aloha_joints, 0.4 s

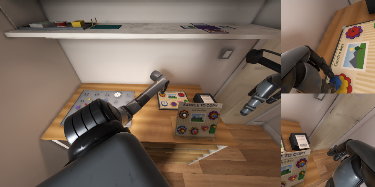R joints 95 50 -57 102 -108 96 -111, 505 13 390, 0 0 -100, 100 0 0, 96, tips 17 -13 122, 29 106 123, 6 107 125, -18 107 121. L joints 17 27 8 86 23 -70 4, 620 446 53, -1 -1 -100, -99 -14 1, 2, tips 15 -34 124, 25 -58 125, 6 -45 63, -13 -42 57. Torso joints 686. Base. Head 54 44. Camera 98 66 624, 42 58 -70, 81 -59 0
[0.298, 0.474, 0.139, 1.506, 0.396, -1.222, 0.075, 0.02, 0.015, -0.034, 0.124, 0.025, -0.058, 0.125, 0.006, -0.045, 0.063, -0.013, -0.042, 0.057, 1.664, 0.870, -0.993, 1.777, -1.880, 1.676, -1.935, 1.00, 0.017, -0.013, 0.122, 0.029, 0.106, 0.123, 0.006, 0.107, 0.125, -0.018, 0.107, 0.121, 0.686, 0.000, 0.000, 0.000, 0.940, 0.776]

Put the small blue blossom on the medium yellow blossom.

[0.291, 0.457, 0.138, 1.511, 0.349, -1.218, 0.126, 0.00, 0.017, -0.043, 0.121, 0.023, -0.049, 0.122, 0.006, -0.045, 0.063, -0.013, -0.041, 0.057, 1.664, 0.871, -0.992, 1.777, -1.880, 1.676, -1.935, 1.00, 0.017, -0.013, 0.122, 0.029, 0.106, 0.124, 0.006, 0.107, 0.125, -0.018, 0.107, 0.121, 0.686, 0.000, 0.000, 0.000, 0.940, 0.776]
